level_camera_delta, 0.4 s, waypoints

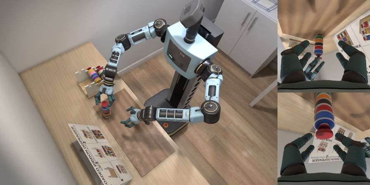R -178 1136 594, -23 77 -60, 93 -2 -37, 56, tips 19 -36 131, 19 36 131, -19 35 131, -19 -35 131. L -26 1153 510, -59 78 23, -38 0 -93, 72, tips 19 44 131, 19 -44 131, -19 -44 131, -19 44 131. Base. Camera 1333, 3 86 52, 100 -4 0

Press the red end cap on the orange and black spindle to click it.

R475481509500500500499t500500500i500500500m500501500r500499500 L500500500500500500499t500500500i500500500m500500501r500500501 B500499500
